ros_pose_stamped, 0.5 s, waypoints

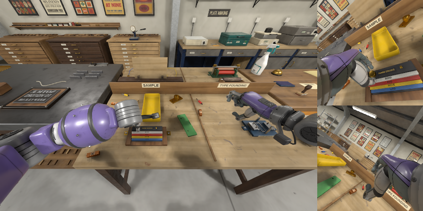R 486 -306 1053, 56 26 -79, 72 33 61, 28, tips 16 17 107, 16 76 108, 6 43 74, -10 40 66. L 468 102 947, 0 0 -100, -96 -29 0, 27, tips 15 -25 124, 24 -68 125, 6 -68 125, -10 -40 65. Base. Head 0 42. Camera 152 0 1364, 74 0 -67, 0 -100 0
right_pose: {position: {x: 0.4861, y: -0.3062, z: 1.0534}, orientation: {x: 0.512, y: 0.795, z: 0.274, w: 0.175}}
right_gripper: {position: 0.0280}
right_thumb: {thumb_x: 0.0161, thumb_y: 0.0168, thumb_z: 0.1071}
right_index: {index_x: 0.0161, index_y: 0.0764, index_z: 0.1077}
right_middle: {middle_x: 0.0064, middle_y: 0.0432, middle_z: 0.0743}
right_ring: {ring_x: -0.0099, ring_y: 0.0405, ring_z: 0.0655}
left_pose: {position: {x: 0.4677, y: 0.1024, z: 0.9466}, orientation: {x: -0.803, y: 0.596, z: 0.001, w: 0.000}}
left_gripper: {position: 0.0272}
left_thumb: {thumb_x: 0.0147, thumb_y: -0.0255, thumb_z: 0.1240}
left_index: {index_x: 0.0238, index_y: -0.0677, index_z: 0.1250}
left_middle: {middle_x: 0.0059, middle_y: -0.0677, middle_z: 0.1249}
left_ring: {ring_x: -0.0103, ring_y: -0.0400, ring_z: 0.0655}
base: {forward: 0.0000, left: 0.0000, turn_left: 0.000}
head: {pan: -0.002, tilt: 0.732}

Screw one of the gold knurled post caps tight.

right_pose: {position: {x: 0.4855, y: -0.3061, z: 1.0527}, orientation: {x: 0.512, y: 0.795, z: 0.274, w: 0.175}}
right_gripper: {position: 0.0287}
right_thumb: {thumb_x: 0.0161, thumb_y: 0.0167, thumb_z: 0.1072}
right_index: {index_x: 0.0160, index_y: 0.0765, index_z: 0.1077}
right_middle: {middle_x: 0.0065, middle_y: 0.0432, middle_z: 0.0744}
right_ring: {ring_x: -0.0099, ring_y: 0.0404, ring_z: 0.0650}
left_pose: {position: {x: 0.4675, y: 0.1028, z: 0.9458}, orientation: {x: -0.803, y: 0.596, z: 0.003, w: 0.002}}
left_gripper: {position: 0.0184}
left_thumb: {thumb_x: 0.0148, thumb_y: -0.0270, thumb_z: 0.1240}
left_index: {index_x: 0.0239, index_y: -0.0610, index_z: 0.1250}
left_middle: {middle_x: 0.0058, middle_y: -0.0608, middle_z: 0.1249}
left_ring: {ring_x: -0.0103, ring_y: -0.0400, ring_z: 0.0656}
base: {forward: 0.0001, left: 0.0001, turn_left: -0.001}
